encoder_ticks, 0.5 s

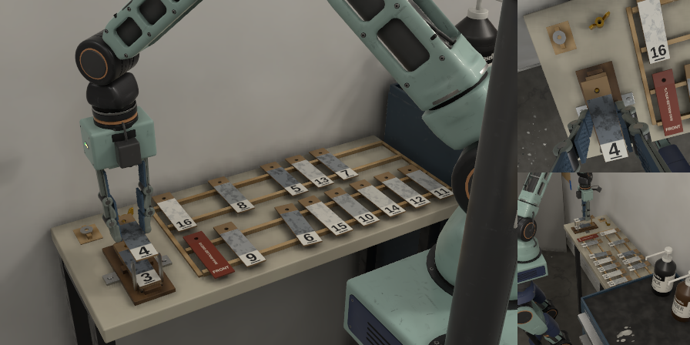R joints -35 40 2 92 -2 49 38, 465 318 89, 0 0 -100, -1 -100 0, 35. Torso joints 396. Base. Camera -452 579 738, 76 -41 -51, -48 -88 -1
1654,2500,2074,3094,2024,2602,2483,35,396,0,0,2048

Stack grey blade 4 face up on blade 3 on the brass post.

1653,2513,2073,3096,2023,2587,2483,26,396,0,0,2048
